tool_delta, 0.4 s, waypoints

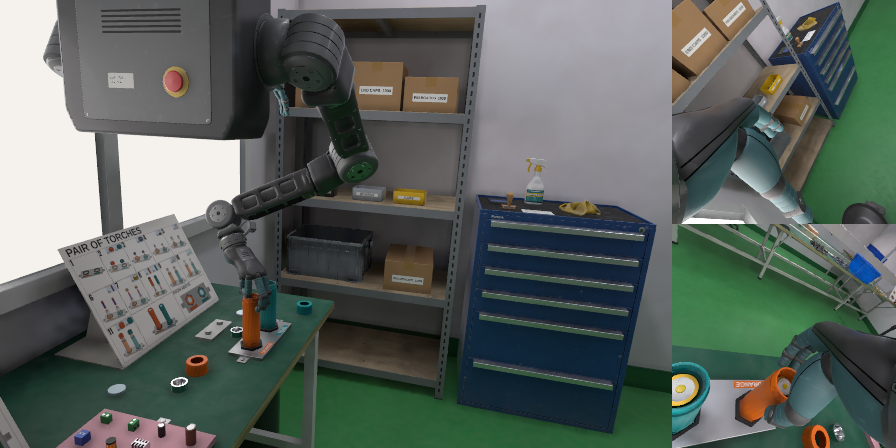R -184 436 1009, 0 100 0, 70 0 -71, 53, tips 15 13 124, 24 81 125, 6 81 125, -10 40 66. L -217 -25 1529, -1 100 0, -77 0 -64, 96, tips 15 12 123, 21 -106 124, 4 -106 125, -13 -107 122. Base. Camera 563, 1 22 97, 100 -4 0

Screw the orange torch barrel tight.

R499499500500500500490t500505500i500495500m500495500r500500500 L500500500 B500500500
